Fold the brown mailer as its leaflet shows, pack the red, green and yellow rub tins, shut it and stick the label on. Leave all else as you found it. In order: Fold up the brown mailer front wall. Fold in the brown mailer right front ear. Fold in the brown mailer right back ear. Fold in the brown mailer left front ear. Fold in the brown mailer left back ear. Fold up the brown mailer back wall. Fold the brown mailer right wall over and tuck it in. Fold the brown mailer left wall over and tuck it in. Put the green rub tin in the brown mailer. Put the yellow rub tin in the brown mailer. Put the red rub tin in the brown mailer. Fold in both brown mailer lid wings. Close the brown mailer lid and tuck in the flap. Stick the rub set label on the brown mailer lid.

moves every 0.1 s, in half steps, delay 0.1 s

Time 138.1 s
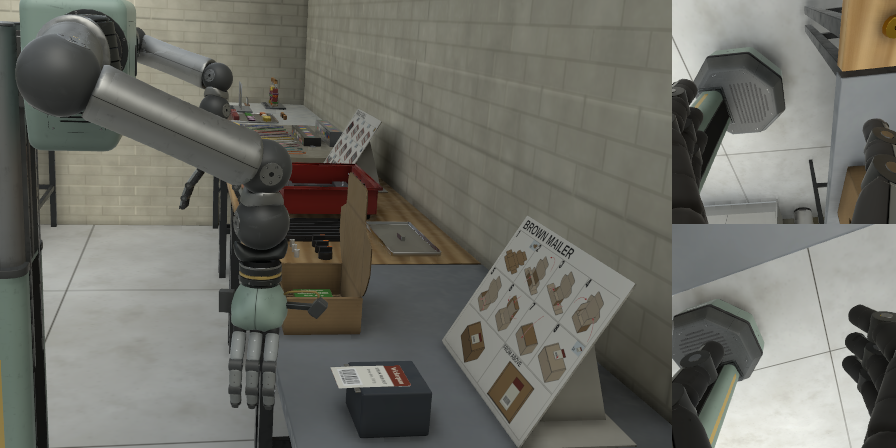C514 R479633522501600500495500400099t500441645i523558647m500558647r477558647e417527502 L431621752502600491600498500126t500576645i523426647m500426647r477426647e368526790

B542459498
B544457498
B543457498
B541458499
B537463499
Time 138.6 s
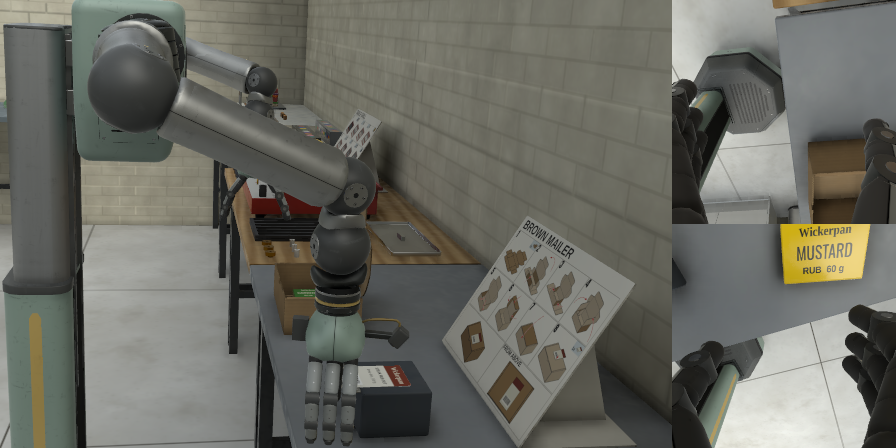C514 R506634502500600500494500400099t500441645i523558647m500558647r477558647e442527484 L460621732501600491600499499126t500576645i523426647m500426647r477426647e394526772

B531469499
B524477498
B515486499
hold
hold
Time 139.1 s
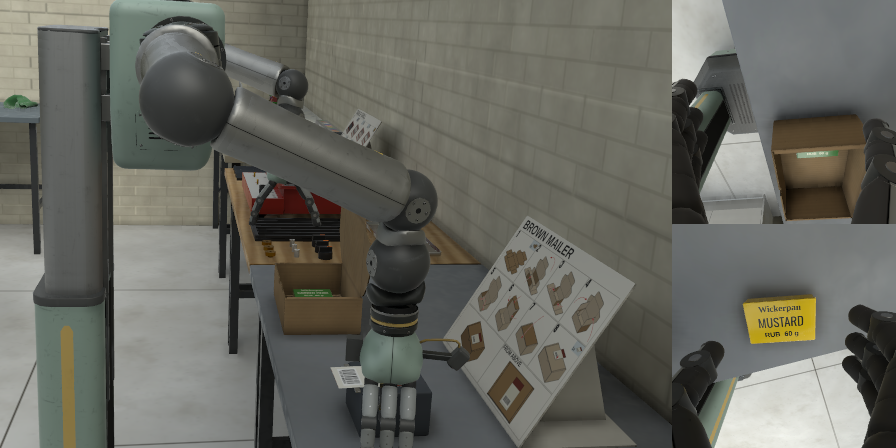C514 R522634490500600500494500400099t500441645i523558647m500558647r477558647e458527471 L476621720501600492600499499126t500576645i523426647m500426647r477426647e412527759

hold
hold
hold
hold
hold
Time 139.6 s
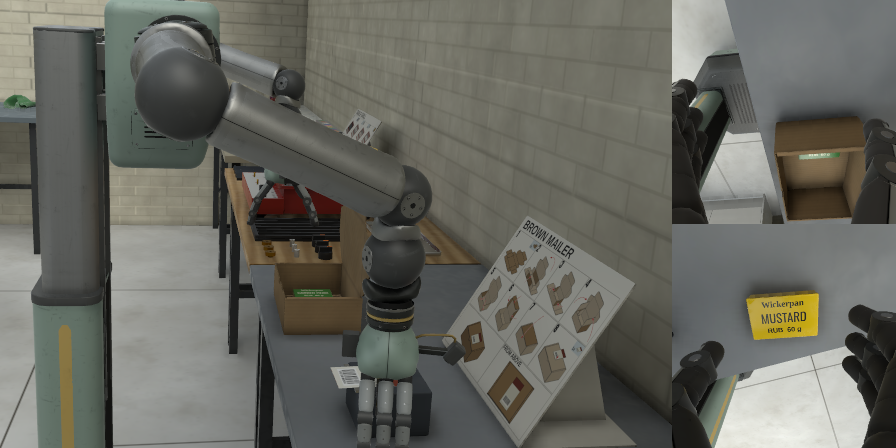C514 R520633491500600500494500400099t500441645i523558647m500558647r477558647e459527471 L475621721501600491600498499126t500576645i523426647m500426647r477426647e413526760

hold
hold
hold
R491534504
R484570504
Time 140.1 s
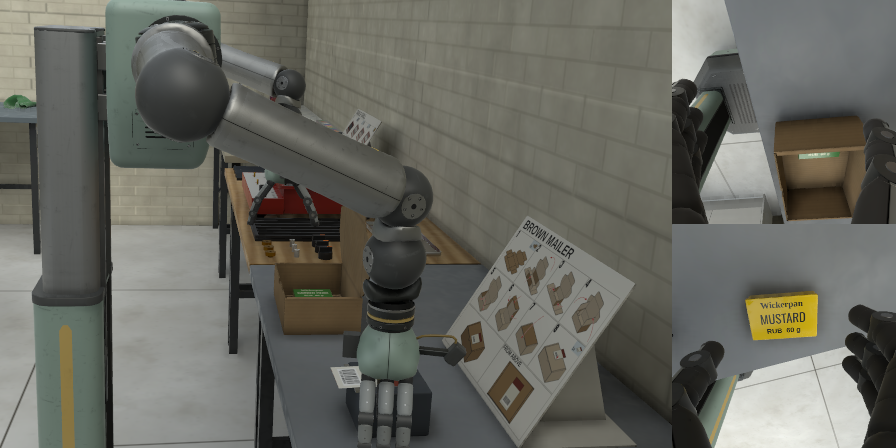C514 R520634491500600500494500400099t500441645i523558647m500558647r477558647e459527471 L475621721502600491600498499126t500576645i523426647m500426647r477426647e413526759

R486582502
R494576500
R496552501
R496526501
R498508501
